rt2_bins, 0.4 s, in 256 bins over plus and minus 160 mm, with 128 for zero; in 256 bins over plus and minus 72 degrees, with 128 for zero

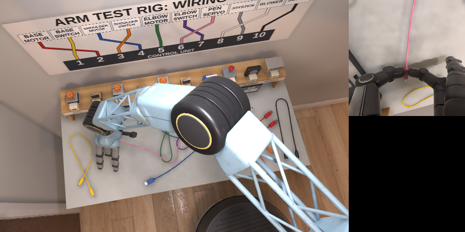R 658 496 29, -5 3 -100, -89 45 6, 4, tips 0 -16 157, 30 104 172, 0 12 159, -30 107 171. Base. Camera 362 338 1157, 28 -8 -96, -27 -96 0

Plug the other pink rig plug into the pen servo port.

0 128 127 135 128 128 128 255 128 128 128 128 126 129 128 128 127 128 122 131 128 128 128
